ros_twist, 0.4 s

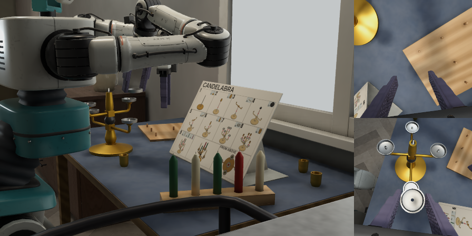R 350 45 243, 1 39 -92, 100 -2 0, 52. L 577 201 149, 0 0 -100, 68 73 0, 68. Base. Camera -299 -1094 401, 57 80 -19, 81 -58 0

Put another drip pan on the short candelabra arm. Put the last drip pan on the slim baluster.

right_twist: {linear: {x: -0.024, y: 0.229, z: 0.062}, angular: {x: 0.00, y: 0.01, z: 0.09}}
right_gripper: {position: 0.042}
left_twist: {linear: {x: 0.000, y: 0.000, z: 0.000}, angular: {x: 0.00, y: 0.00, z: 0.00}}
left_gripper: {position: 0.068}
cmd_vel: {linear: {x: 0.000, y: 0.000}, angular: {z: 0.000}}
